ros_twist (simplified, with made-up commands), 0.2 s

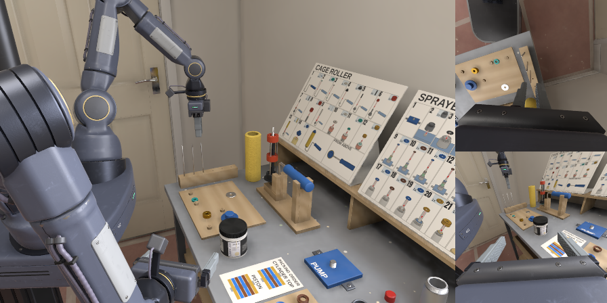R 348 -214 954, 25 93 -26, 97 -26 0, 110. L 341 374 996, 0 0 -100, 3 100 0, 18. Base. Camera 441 -776 1424, 0 92 -40, 100 -1 -3

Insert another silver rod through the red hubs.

right_twist: {linear: {x: 0.000, y: 0.000, z: 0.000}, angular: {x: 0.00, y: 0.00, z: 0.00}}
right_gripper: {position: 0.110}
left_twist: {linear: {x: -0.010, y: -0.003, z: -0.123}, angular: {x: 0.00, y: 0.00, z: 0.04}}
left_gripper: {position: 0.018}
cmd_vel: {linear: {x: 0.000, y: 0.000}, angular: {z: 0.00}}
